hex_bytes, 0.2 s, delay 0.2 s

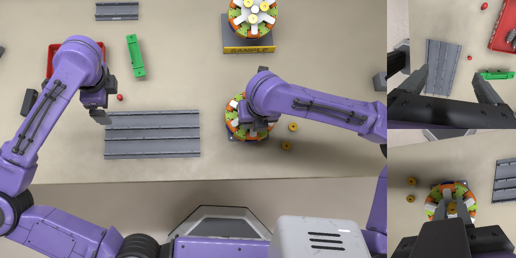R 155 865 273, 0 100 0, -100 0 -8, 24. L -215 785 305, 0 100 0, -3 0 100, 94. Base. Camera 963, 0 96 29, 100 0 0

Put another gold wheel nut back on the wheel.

7F58308018097FBD0CC81800800800800800800000800800800
